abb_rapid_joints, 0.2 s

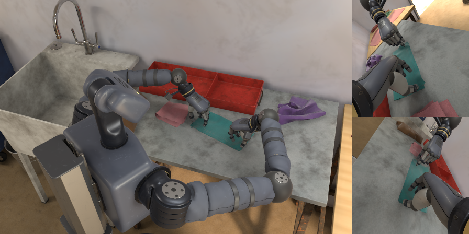R joints 75 25 -81 73 110 -65 -58, 561 -17 31, -1 5 -100, -14 99 5, 17, tips 17 23 125, 15 66 125, 7 44 74, -10 40 66, -21 39 60. L joints 65 53 -71 98 99 -59 -39, 523 175 32, 0 -3 -100, -27 96 -3, 27, tips 16 -17 124, 15 -74 125, 6 -43 75, -10 -41 66, -21 -39 59. Torso joints 607. Base. Camera -229 -694 1141, 43 59 -68, 77 -63 -6
T_ROB_R: MoveAbsJ [75.4,24.6,-81.2,73.2,109.9,-64.7,-58.4], vmax, fine, tool0;
T_ROB_R: g_MoveTo 17.0;
T_ROB_R: Set_thumb [16.9,22.8,125.1];
T_ROB_R: Set_index [15.1,66.0,125.1];
T_ROB_R: Set_middle [6.6,43.6,73.9];
T_ROB_R: Set_ring [-9.8,40.3,65.7];
T_ROB_R: Set_little [-21.4,39.4,59.6];
T_ROB_L: MoveAbsJ [65.3,53.4,-71.0,97.8,99.0,-59.0,-39.0], vmax, fine, tool0;
T_ROB_L: g_MoveTo 26.7;
T_ROB_L: Set_thumb [15.8,-16.8,124.5];
T_ROB_L: Set_index [15.2,-73.7,125.1];
T_ROB_L: Set_middle [6.5,-43.3,74.7];
T_ROB_L: Set_ring [-9.8,-40.5,65.9];
T_ROB_L: Set_little [-21.5,-39.2,59.4];
Set_torso [606.7];
Set_base [0.0,0.0,0.0];

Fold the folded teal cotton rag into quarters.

T_ROB_R: MoveAbsJ [77.3,25.7,-81.9,74.1,111.4,-65.0,-57.6], vmax, fine, tool0;
T_ROB_R: g_MoveTo 13.1;
T_ROB_R: Set_thumb [14.8,26.8,124.0];
T_ROB_R: Set_index [15.4,65.4,125.3];
T_ROB_R: Set_middle [6.5,43.4,73.5];
T_ROB_R: Set_ring [-9.8,40.3,65.9];
T_ROB_R: Set_little [-21.2,38.8,60.1];
T_ROB_L: MoveAbsJ [66.4,53.0,-70.5,98.0,99.2,-60.1,-38.0], vmax, fine, tool0;
T_ROB_L: g_MoveTo 28.1;
T_ROB_L: Set_thumb [14.8,-17.0,124.5];
T_ROB_L: Set_index [15.2,-76.3,125.1];
T_ROB_L: Set_middle [6.5,-43.3,74.8];
T_ROB_L: Set_ring [-9.8,-40.5,66.2];
T_ROB_L: Set_little [-21.5,-39.2,59.7];
Set_torso [607.9];
